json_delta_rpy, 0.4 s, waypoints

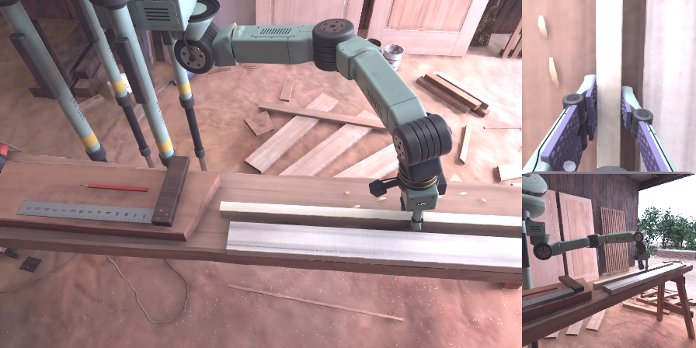R 756 -425 29, 30 1 -95, 1 -100 0, 24. Camera 455 -812 646, -5 61 -79, 100 7 0

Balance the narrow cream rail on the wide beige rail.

{"arm": {"position": {"x": -0.6, "y": 0.1, "z": 43.5}, "rotation": {"roll": -0.1, "pitch": -0.1, "yaw": 0.0}, "grip": 0.10}}
